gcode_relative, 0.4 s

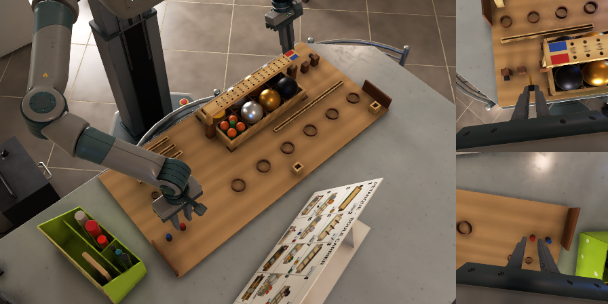R 714 -354 963, 0 0 -100, -1 -100 0, 30. L 455 322 977, 30 0 -95, -1 -100 0, 14. Base. Camera 1197 -597 2181, -40 34 -85, 65 76 0

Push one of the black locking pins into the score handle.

T1 G91 G1 X0.5 Y-0.7 Z-0.6
T2 G91 G1 X0.4 Y-31.2 Z-9.8 A-0.1 B1.1 C0.0 S0.0
